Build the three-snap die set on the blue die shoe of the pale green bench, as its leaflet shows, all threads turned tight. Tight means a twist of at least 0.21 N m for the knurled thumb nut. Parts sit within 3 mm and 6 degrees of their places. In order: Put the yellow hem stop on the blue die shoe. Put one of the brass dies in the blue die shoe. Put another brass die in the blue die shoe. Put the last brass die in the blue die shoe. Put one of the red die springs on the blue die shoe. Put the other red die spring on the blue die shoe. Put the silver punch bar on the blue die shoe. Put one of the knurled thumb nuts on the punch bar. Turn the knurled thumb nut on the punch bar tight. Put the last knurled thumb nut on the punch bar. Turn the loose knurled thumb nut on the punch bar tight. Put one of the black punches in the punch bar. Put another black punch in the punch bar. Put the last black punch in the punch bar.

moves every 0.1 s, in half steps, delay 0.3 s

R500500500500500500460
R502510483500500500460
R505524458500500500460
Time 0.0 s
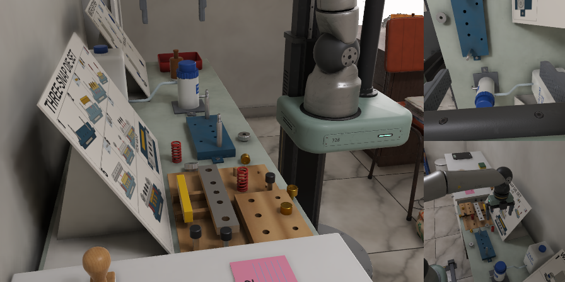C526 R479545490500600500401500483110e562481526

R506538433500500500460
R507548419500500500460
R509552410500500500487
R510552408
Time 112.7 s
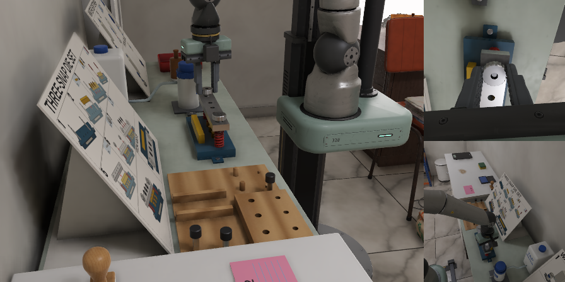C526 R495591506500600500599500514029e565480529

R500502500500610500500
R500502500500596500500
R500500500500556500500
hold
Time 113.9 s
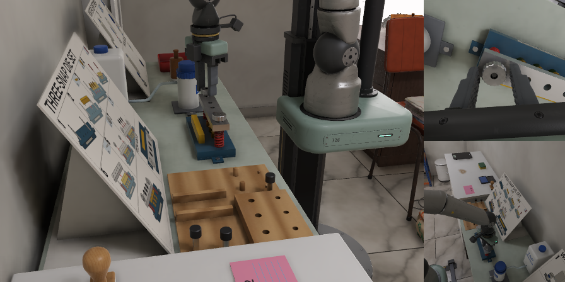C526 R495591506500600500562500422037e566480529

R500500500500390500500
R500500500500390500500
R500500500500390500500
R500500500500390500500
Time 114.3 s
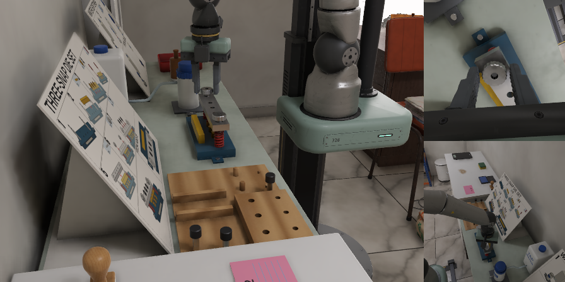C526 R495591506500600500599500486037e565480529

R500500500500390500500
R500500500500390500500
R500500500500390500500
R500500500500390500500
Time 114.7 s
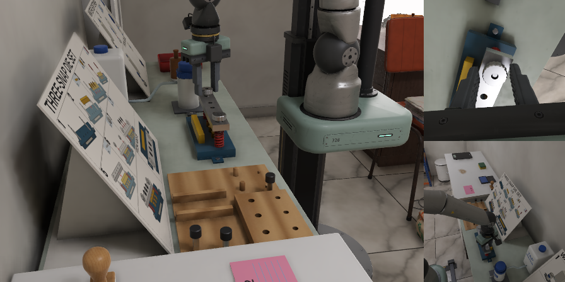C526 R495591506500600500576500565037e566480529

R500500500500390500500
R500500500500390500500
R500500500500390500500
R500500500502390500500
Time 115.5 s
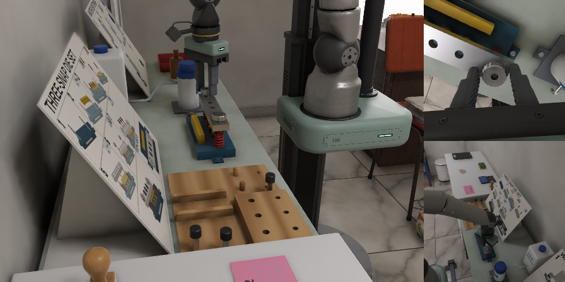C526 R495591506500600500428500569037e566480529

R498500502500390500500
R502500498500390500500
R500500500500390500500
R500500500500390500500
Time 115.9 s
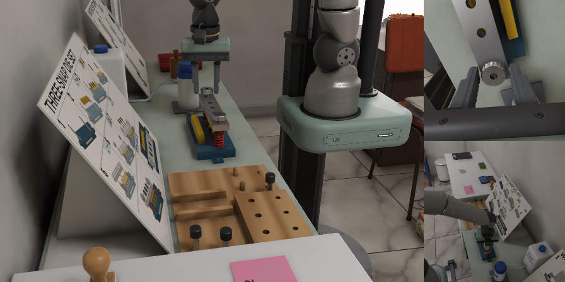C526 R495591506500600500402500482037e565480530

R500500500500390500500
R500500500500390500500
R500500500500390500500
R500500500500392500500
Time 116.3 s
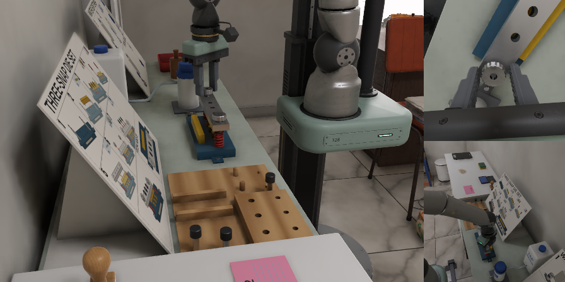C526 R495591506500600500439500421037e565480530

R500500500500424500500
R500500500500468500500
hold
R500500500500500500463
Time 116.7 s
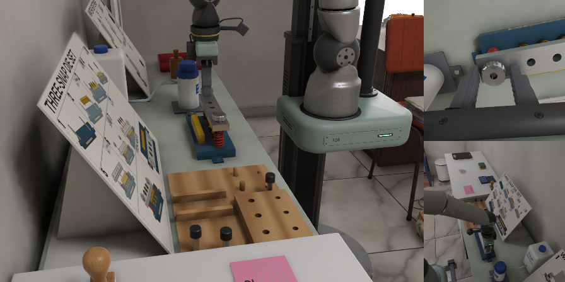C526 R495591506500600500514500401037e565480530

hold
hold
hold
hold
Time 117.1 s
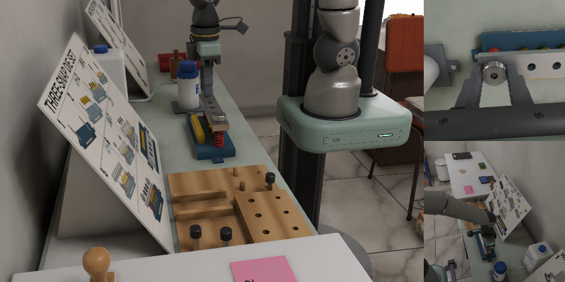C526 R495591506500600500521500402029e565480530

R500500498500532500500
R500502498500578500500
R500502498500604500500
R500502498500610500500
R500502498500612500500
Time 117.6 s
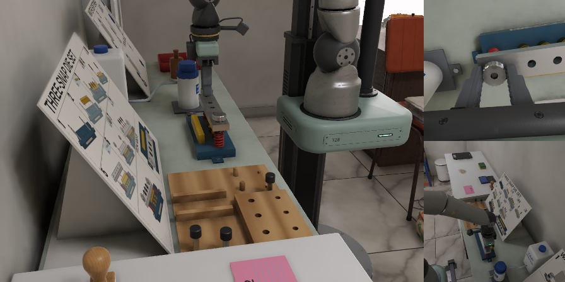C526 R495591506500600500493500400029e565480530

R500502498500612500500
R500502498500612500500
R500502498500612500500
R500502498500610500500
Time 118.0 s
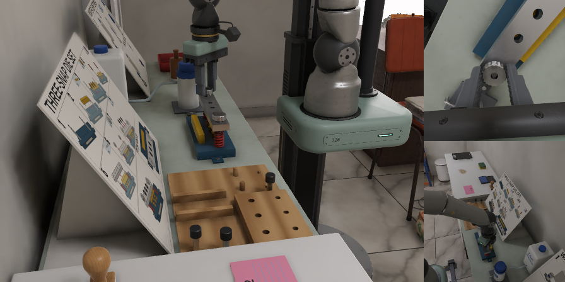C526 R495591506500600500422500438029e565480529

R500502498500610500500
R500502498500612500500
R500502498500612500500
R500502498500612500500
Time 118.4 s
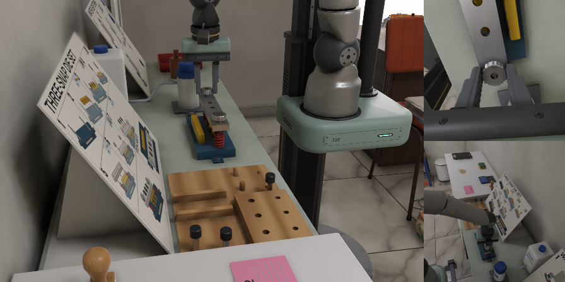C526 R495591506500600500400500506029e565480529

R500502498500612500500e497500505
R500502498500612500500
R498502498500612500500
R498502498500610500500
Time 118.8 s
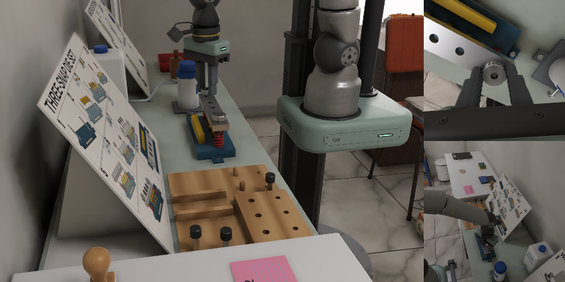C526 R496591506500600500438500578029e565480529

R498502498500612500500
R498502498500612500500
R498502498500610500500
R498502498500610500500
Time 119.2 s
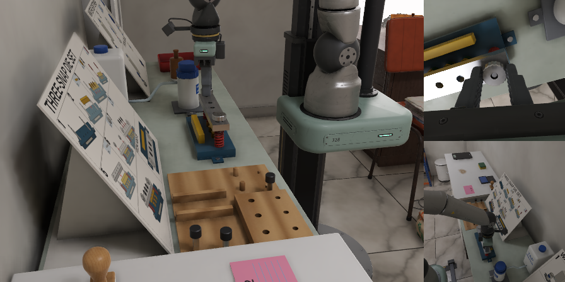C526 R496591506501600500527500596029e565480529

R498502498500612500500
R498502500500612500500
R498502500502610500500
R500502500502610500500
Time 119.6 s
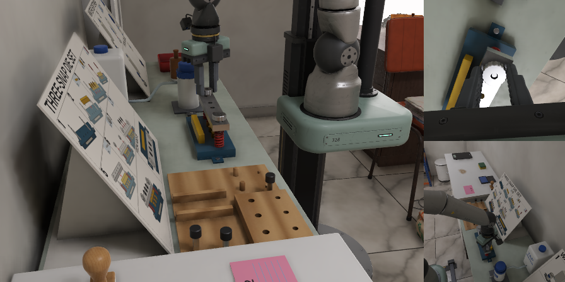C526 R495591506500600500590500544029e565480529

R500502500500612500500
R500502500500612500500
R500502500500608500500
R500502500500576500500
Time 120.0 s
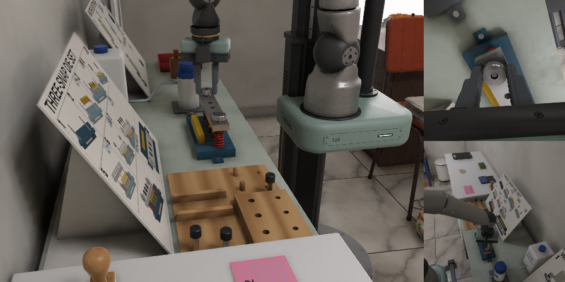C526 R495591506500600500593500463029e565480528

R500502500500532500500
hold
hold
R500502500500500500510
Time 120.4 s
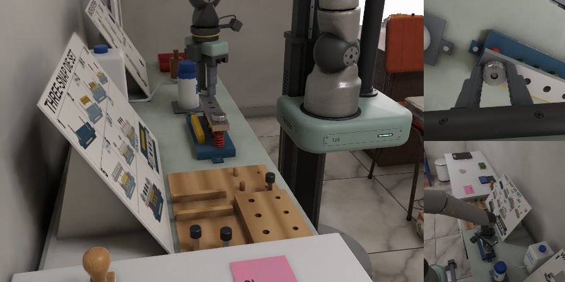C526 R495591506500600500560500420029e565480528

R500502500500500500508
hold
R500500500
R500498500500486500500
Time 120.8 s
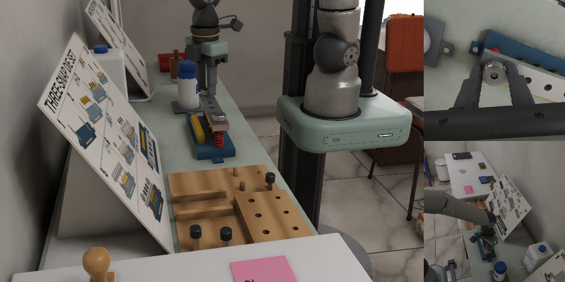C526 R495592506500600500559500419037e565480528

R500500500500444500500
R500500500500406500500
R500500500500392500500
R500500500500390500500
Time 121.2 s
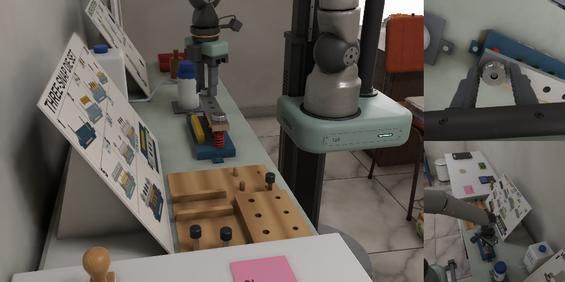C526 R495591506500600500573500432037e565480528

R500500500500390500500
R500500500500390500500
R500500500500390500500
R500500500500390500500
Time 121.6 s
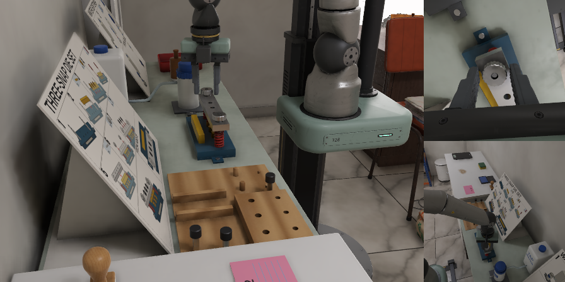C526 R495592506500600500600500497037e565480528

R500500500500390500500e498500509
R500500500500390500500
R500500502500390498500
R502500498500390498500
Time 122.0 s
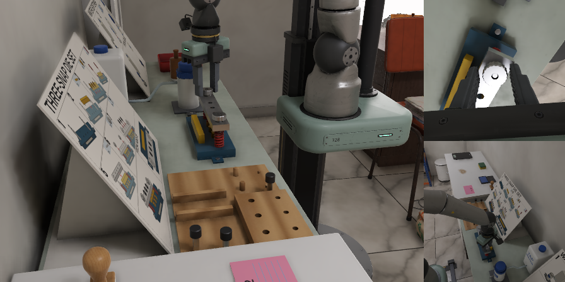C526 R495592506500600500569500572037e565480528

R500500500500390500500
R500500500500390500500
R500500500500390500500
R498500500500392500500
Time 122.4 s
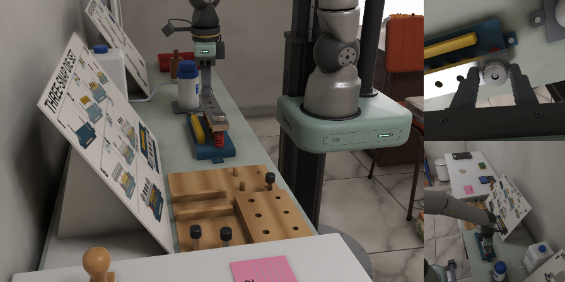C526 R495591506500600500482500598037e565480529

R500500500500390500500
R500500500500390500500
R500500500500390500500
R500500500500390500500
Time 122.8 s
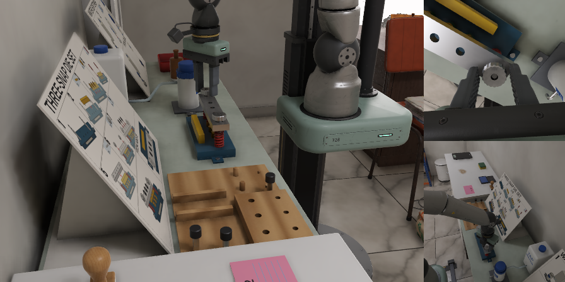C526 R495591506500600500421500562037e565480529

R500500500500390500500
R500500500500390500500
R500500500500390500500
R500500500500390500500
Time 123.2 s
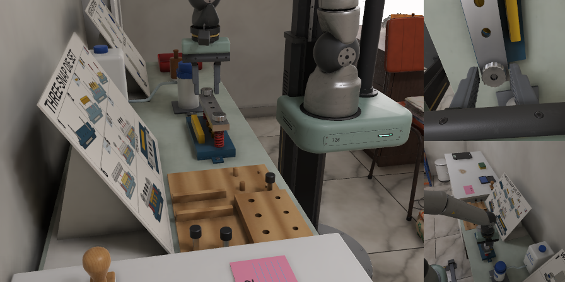C526 R495591506500600500402500482037e565480529

R500500500500390500500
R500500500500390500500
R500500500500390500500
R500500500500404500500
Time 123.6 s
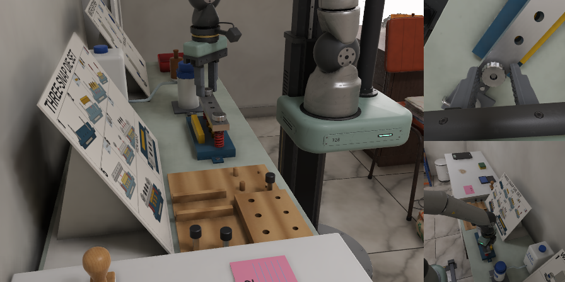C526 R495591506500600500447500415037e565480530

R500500500500446500500
hold
R500500500498498500500
R500500500498500500463
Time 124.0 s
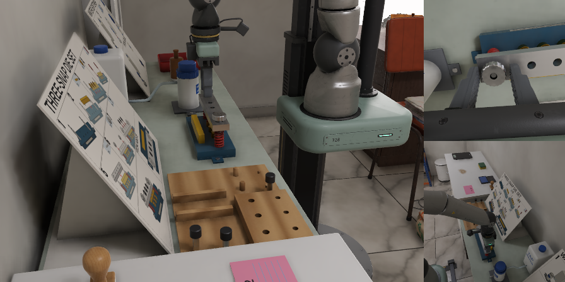C526 R495591506500600501518501402037e565480530

hold
hold
hold
R500500500500514500500
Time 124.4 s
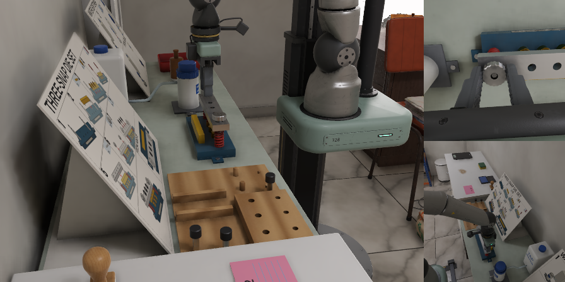C526 R495591506500600500521500402029e565480530

R500500498500556500500
R500500498500594500500
R500500498500606500500
R500500498500610500500
R500500498500610500500
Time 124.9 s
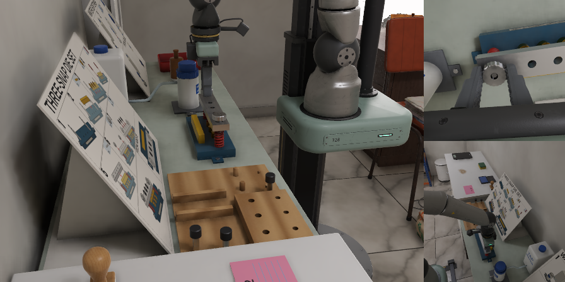C526 R495591506500600500502500400029e565480530

R500500498500610500500
R500500498500610500500
R500500498500612500500e497500505
R500500498500612500500
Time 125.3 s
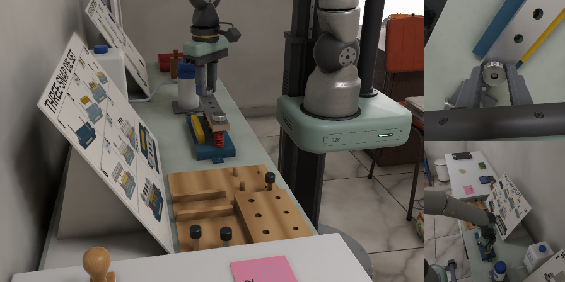C526 R495592506500600500422500438029e565480529

R500500498500610500500
R500500498500610500500
R500500498500612500500
R500500498500610500500
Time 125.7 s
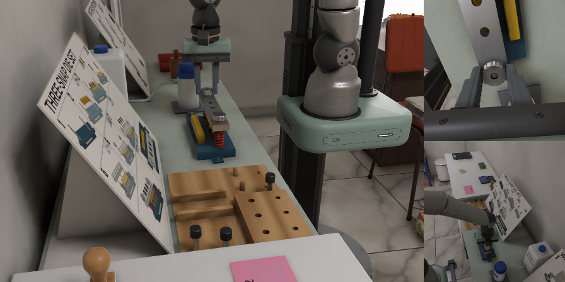C526 R495592506500600500400500507029e565480530

R500500498500610500500
R498500498500610500500
R498500498500610500500
R498500498500612502500
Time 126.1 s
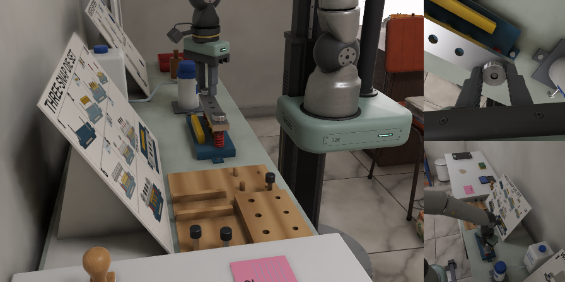C526 R496592506500600500438500578029e565480529

R498500498500610502500
R498500498500610500500
R498500498500612500500
R498500498500610500500
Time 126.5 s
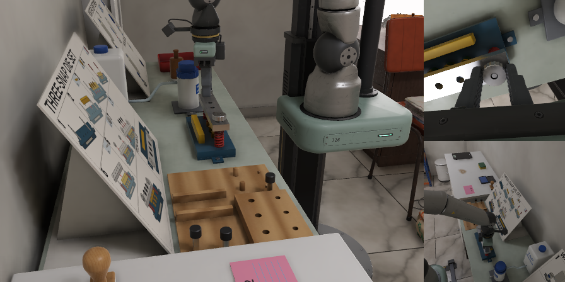C526 R496592506501600500517500599029e565480529

R498500500500610500500
R498500500500610500500
R500500500500610500500
R500500500502610500500
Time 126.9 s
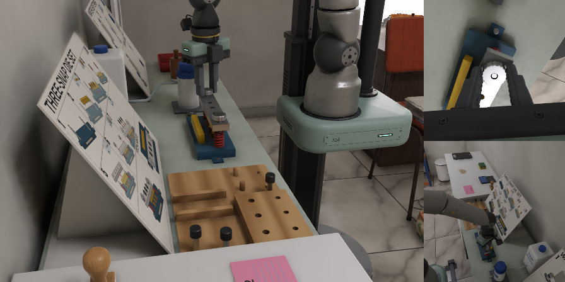C526 R495592506501600500590500544029e565480528

R500500500502610500500
R500500500500610500500
R500500500500596500500
R500500500500554500500
